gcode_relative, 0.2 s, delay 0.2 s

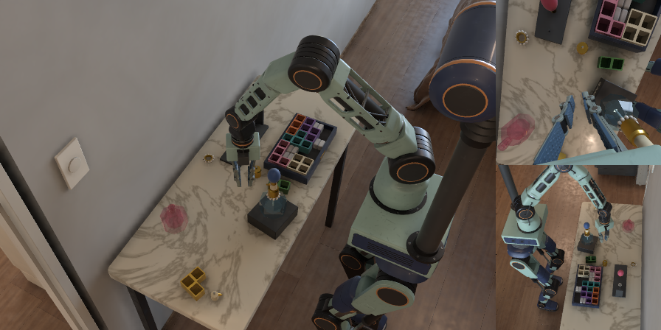R 471 43 118, -1 0 -100, -86 -50 0, 21. Base. Camera -28 911 1395, 31 -56 -77, -88 -47 -2

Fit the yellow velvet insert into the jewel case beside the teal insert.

G91 G1 X7.0 Y55.4 Z-1.4 A0.1 B0.0 C8.1 S21.0
